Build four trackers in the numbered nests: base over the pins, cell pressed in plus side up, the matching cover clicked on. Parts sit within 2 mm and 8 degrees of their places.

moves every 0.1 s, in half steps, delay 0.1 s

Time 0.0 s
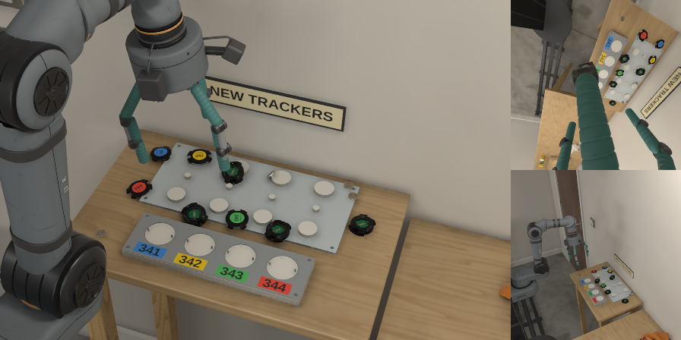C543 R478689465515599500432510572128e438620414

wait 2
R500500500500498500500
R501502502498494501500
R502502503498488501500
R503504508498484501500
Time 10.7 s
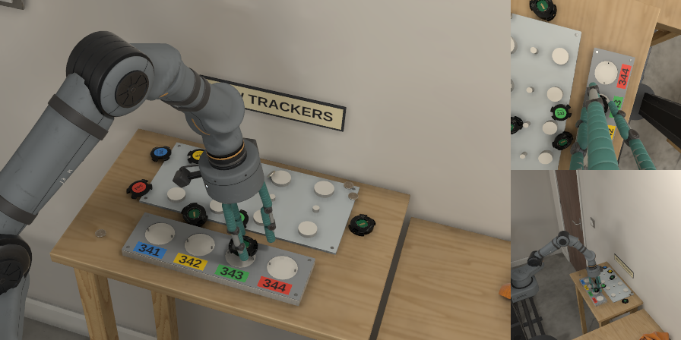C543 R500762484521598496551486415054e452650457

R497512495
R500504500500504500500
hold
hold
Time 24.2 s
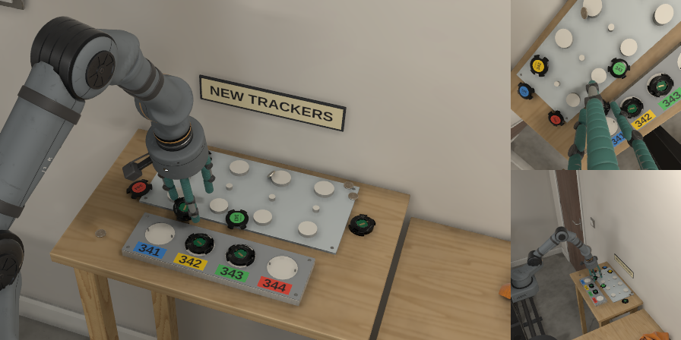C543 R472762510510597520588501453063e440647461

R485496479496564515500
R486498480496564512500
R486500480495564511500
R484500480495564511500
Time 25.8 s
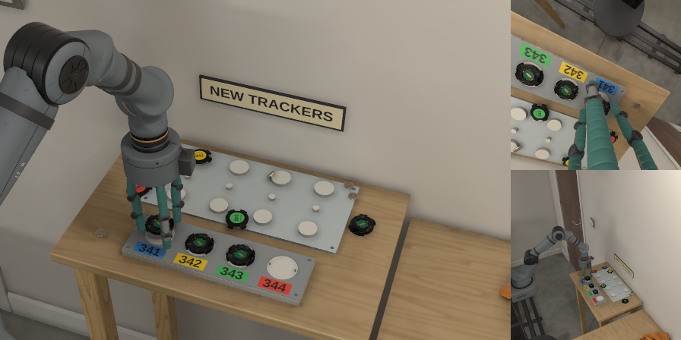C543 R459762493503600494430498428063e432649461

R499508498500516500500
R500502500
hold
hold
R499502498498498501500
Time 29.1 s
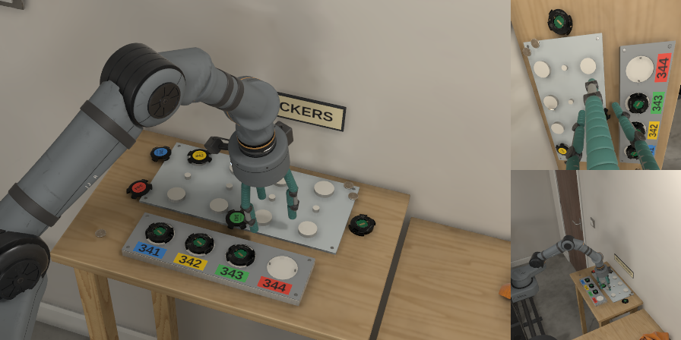C543 R514761503514597518543511410071e466657458

R592500521505440479500
R592500521504440478500
R592500521503440476500
R594498520503440476500
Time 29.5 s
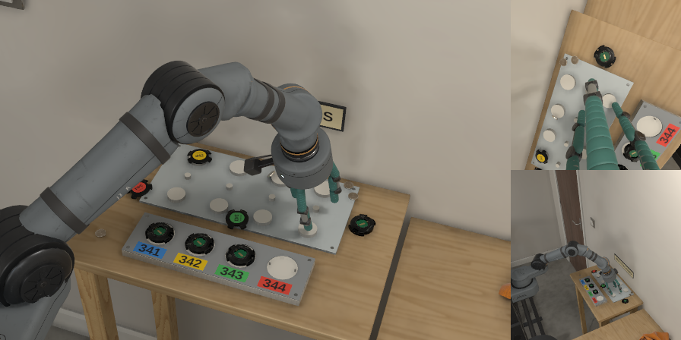C543 R532761507519595526575504434071e476662457

R594498520502440474500
R591502520502444474500
R585506521501446473500
R570514517500454476500
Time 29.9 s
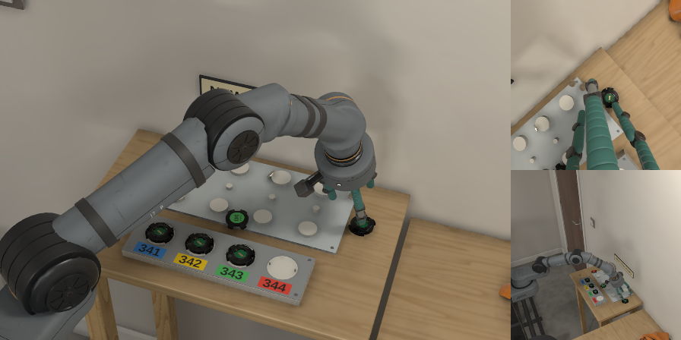C543 R552761511522591535595488471071e489671454

R544526511500468483500
R519524506500482490500
R503512505
R501502504
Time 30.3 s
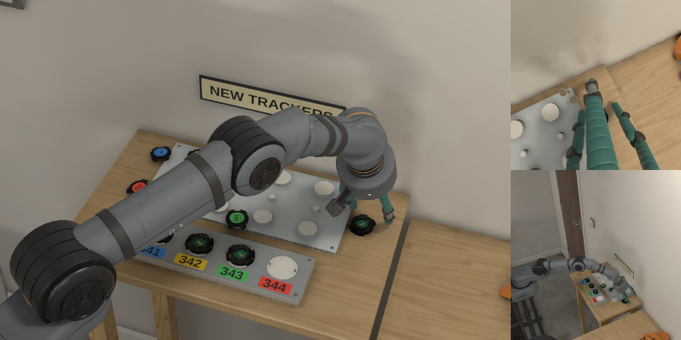C543 R560766513524589539597477492071e496681452

hold
hold
R500500500500500500460
R499500498500500500460
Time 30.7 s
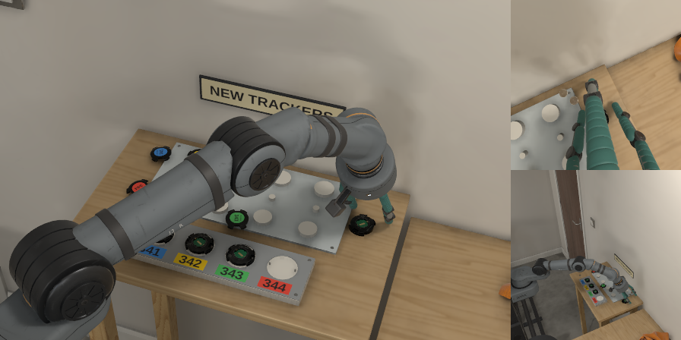C543 R560766513525589539597477492070e497681452

R499500498500500500460
R500500500500500500460
R501500502500500500467
R500500500
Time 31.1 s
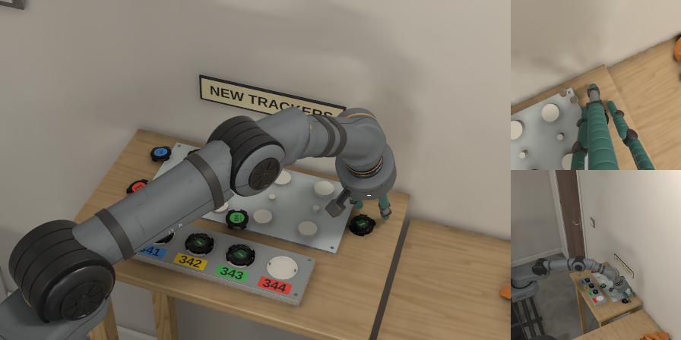C543 R560766513525589539597476492044e496681452

hold
hold
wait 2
R502502499
R506506498
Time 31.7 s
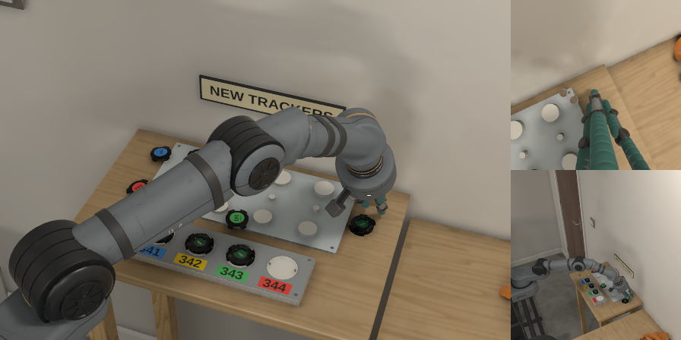C543 R560766513525589539597476492024e496681452

R506508498503500501500
R503510498
R502512499
R498516501
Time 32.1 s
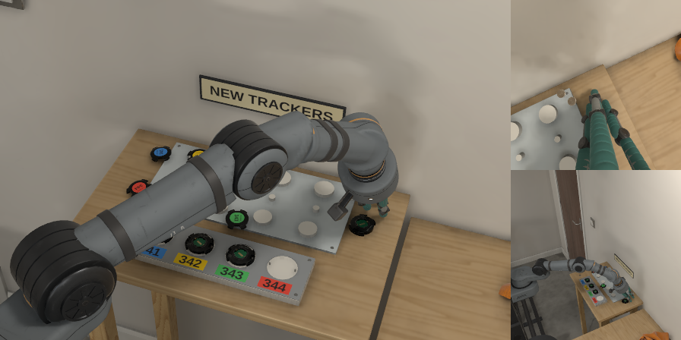C543 R561767513525588540597477492024e497682451

R498514497
R496508488
R494502480
R489500474e491478494
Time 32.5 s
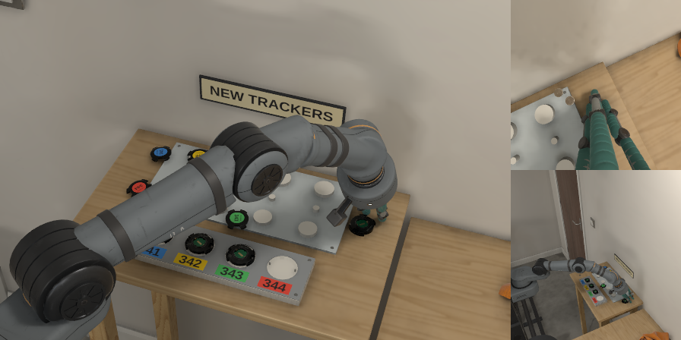C543 R561770512525588540597477492024e497683451

R487500470
R486500469
R487500467
R490500468
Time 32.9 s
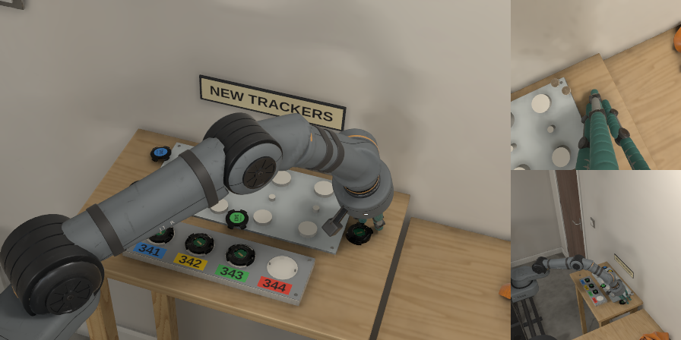C543 R558770505525588541597476492024e495676448

R492500474
R494500480
R495502486
hold
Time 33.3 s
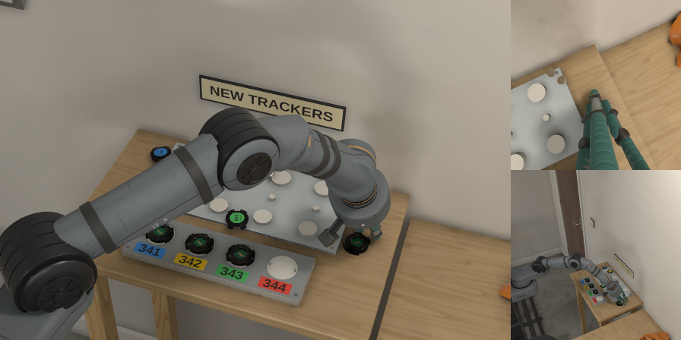C543 R556770500525588540597477492024e494673447

hold
hold
hold
R498484501500500500540
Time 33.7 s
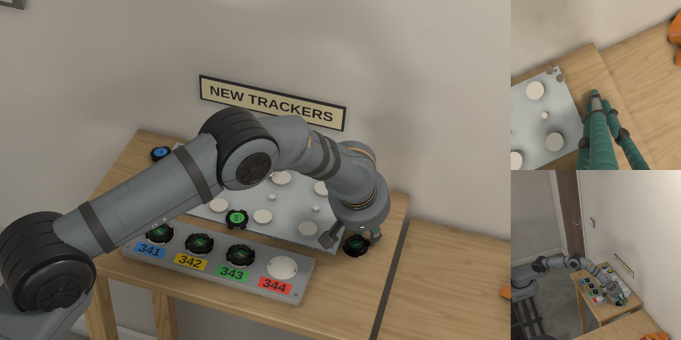C543 R556770499525588540597477492024e494673446

R499468498498504501540
R499472496496522508540
R500486493495542513540
R500496490494554516534
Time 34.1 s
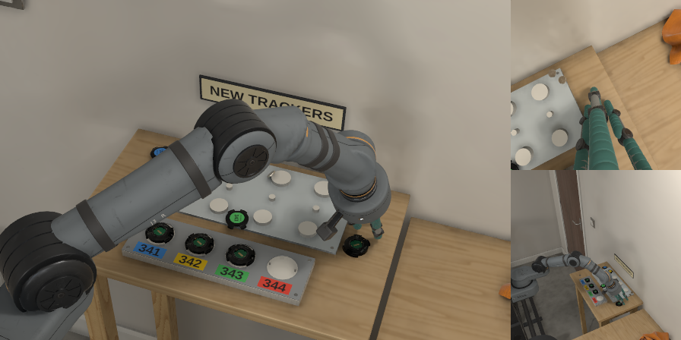C543 R556765499525589537597479485038e493669447

R498498487492560517500
R497500485490562514500
R500500486491562511500
R500502486493564507500
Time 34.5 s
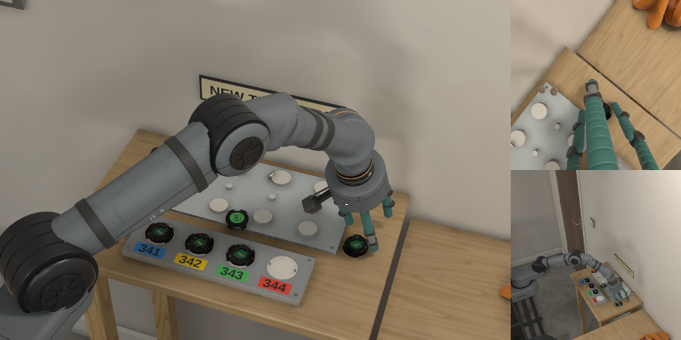C543 R555765495527594519581488443072e490672452

R501502484493564505500
R498504487492560503500
R498506487494556502500
R499508491496544501500
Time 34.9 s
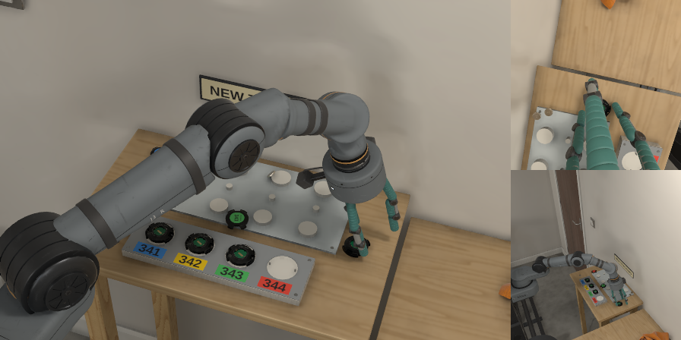C543 R555765493528596502548488413072e490680457

R499508496497530499500
R500506500499516498500
R500502500
hold
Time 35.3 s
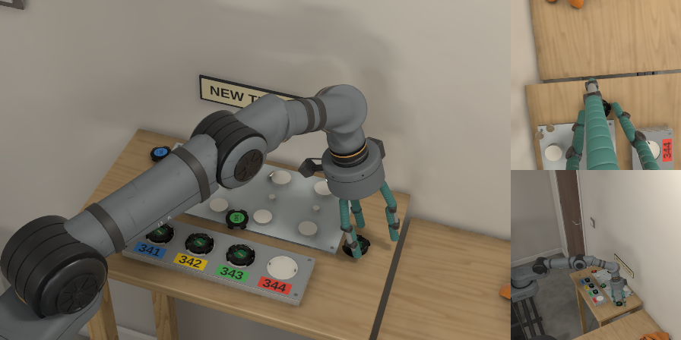C543 R555766492528596495530486405072e490684458

hold
R494504499
R489506498498498501500
R489508498
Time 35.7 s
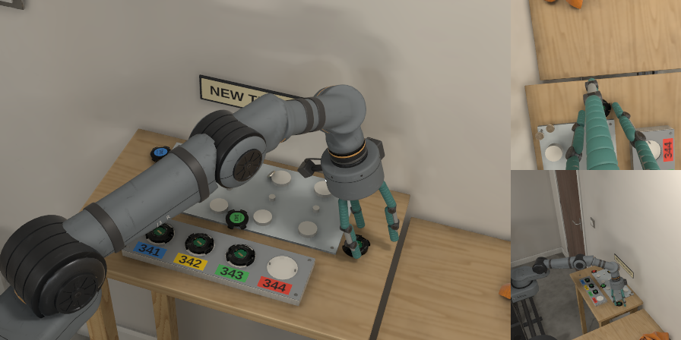C543 R555767492528596495530486406072e490684458

R497508499
R502512499
R502512499
hold
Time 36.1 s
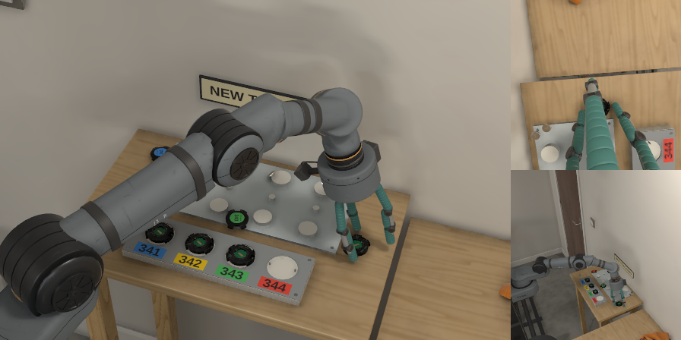C543 R554769491528596494530486406072e489684459

R498502501
hold
hold
R502500499500500500489
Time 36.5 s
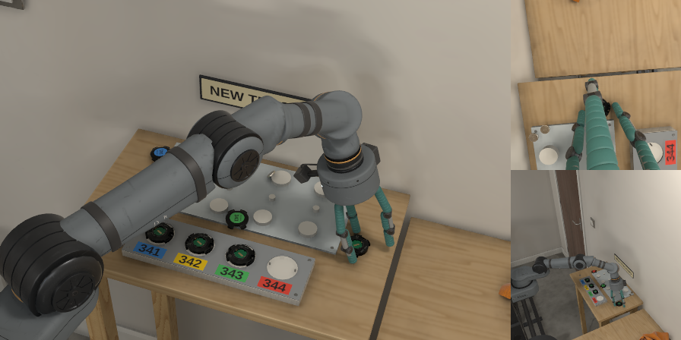C543 R553770491528596494530486406072e489685459

hold
hold
hold
hold
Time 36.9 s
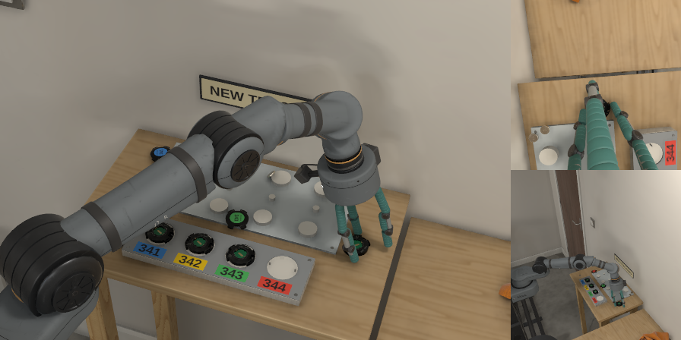C543 R554770491528596494530486406063e489685459

hold
R500496500500500500497
R498482501
R497468499500496500500
R488462496498478504500
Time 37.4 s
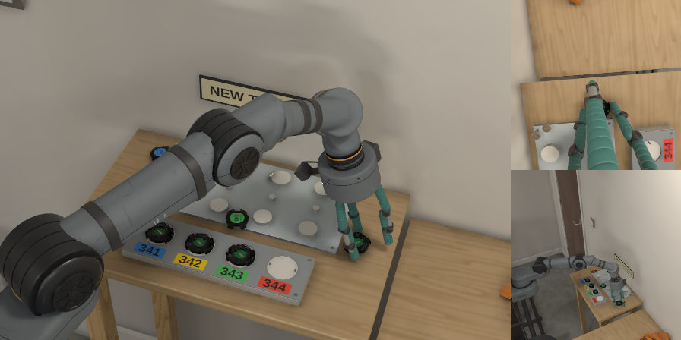C543 R553767491528596495531486406063e489683459

R477464491496460508500
R466474489495446511500
R458486488496440512500e484446480
R452492487498438511500e481450479
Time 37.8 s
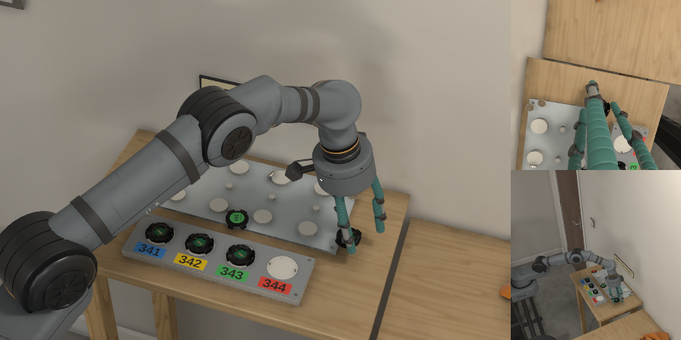C543 R548761490523597500560486421063e487672456

R451496485498436508500
R451498485500436507500
R454500486500436507500
R454500486502436506500
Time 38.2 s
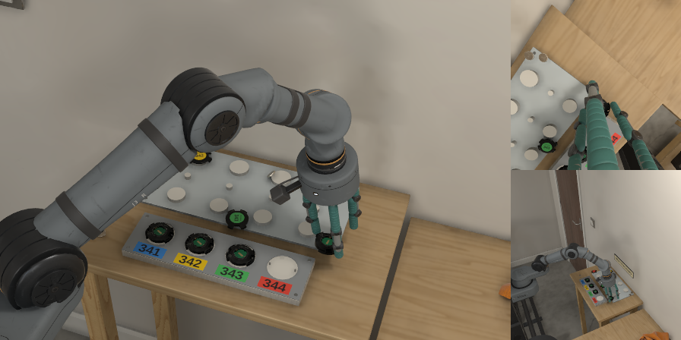C543 R537760487516598509590489458063e483661451

R454500486503436505500
R453500484504436502500
R453500484504436502500
R451500485506436501500
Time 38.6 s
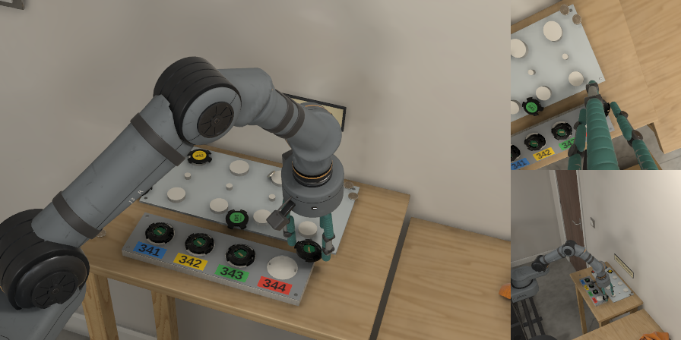C543 R527760484508598517600491504063e481653447

R452502487507436500500
R455504487509440499500
R459506487509444499500
R472510490508456497500
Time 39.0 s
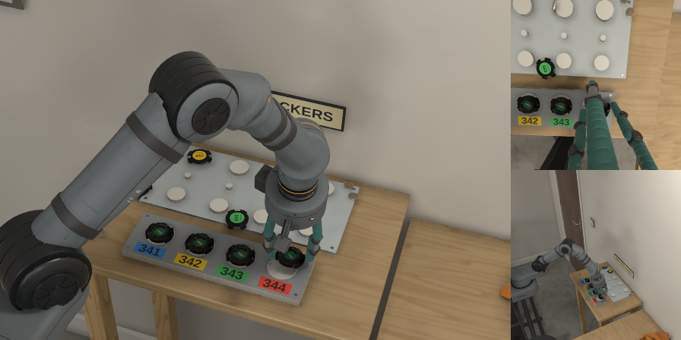C543 R517761481500597524587488547063e481648443

R484514494506470498500
R492512498
R497506499500496500500
hold
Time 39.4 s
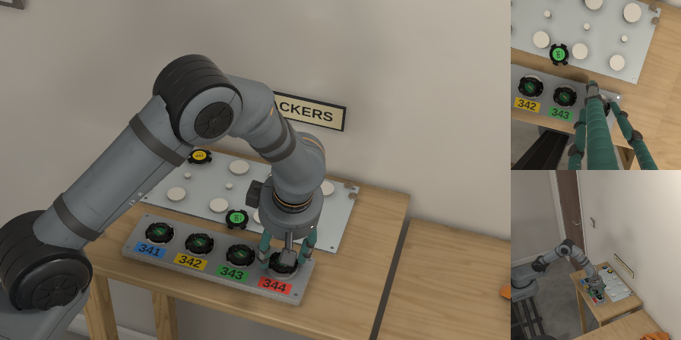C543 R514763480496596527577485562063e482648441

hold
R498500501500498500500
R499502503
R501506502500498500500
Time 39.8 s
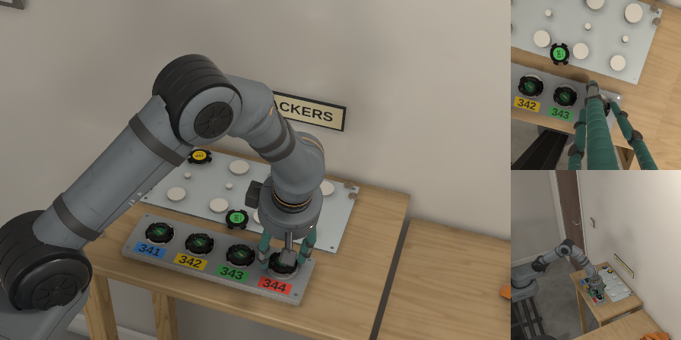C543 R514763480496596527576485563063e482649441

R500510500
R500512500
R500510500
R500506500
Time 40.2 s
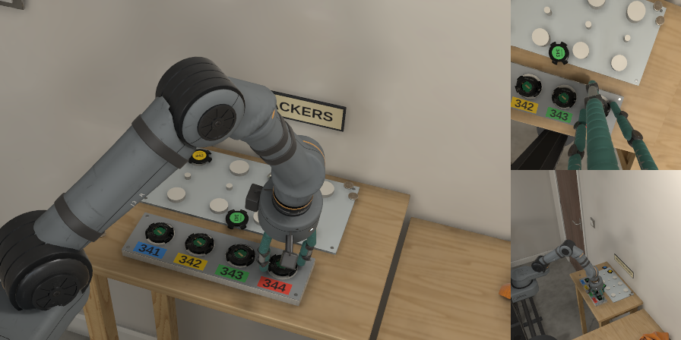C543 R514765480496596527576485563063e483650442

hold
hold
R500502500500500500508
hold
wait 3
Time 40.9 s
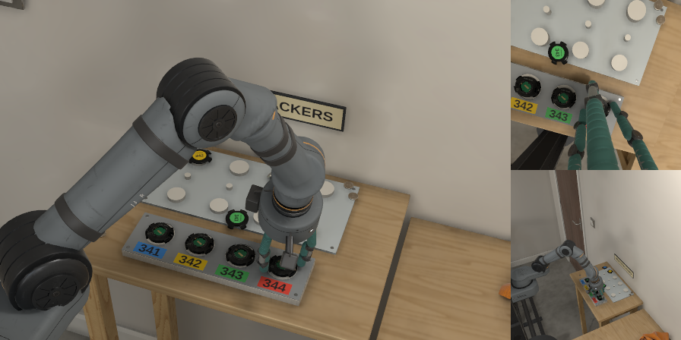C543 R514766480496596527576485563063e483650442

hold
hold
hold
R500492500
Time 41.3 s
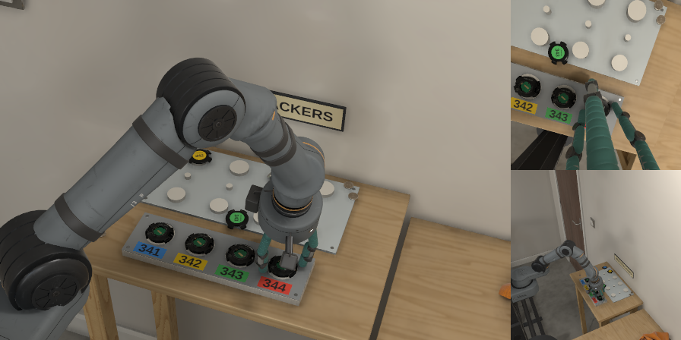C543 R514766480496596527576485563070e483650442

R496478501
R477470506499500498500
R446476513494500499500
R419488520492500498500
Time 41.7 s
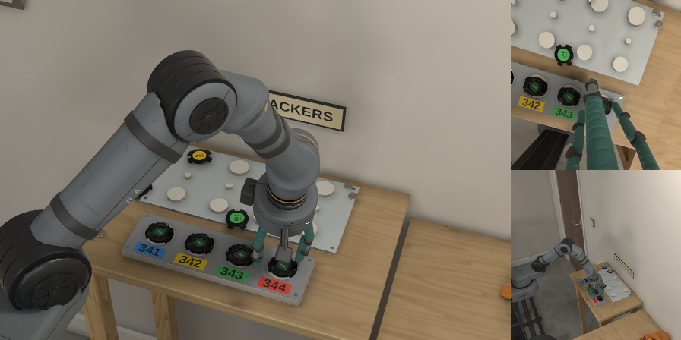C543 R508761481496597526576486563071e477646443

R405496524491500497500
R399500523491500497500
R398500521490500500500
R399500523490500500500
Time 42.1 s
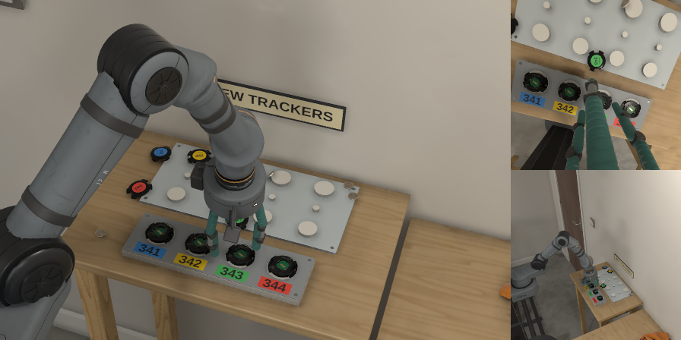C543 R490760486498598520576488564071e465642448

R399500523490500500500
R398500524490500500500
R398500524490500500500
R399500523492500498500
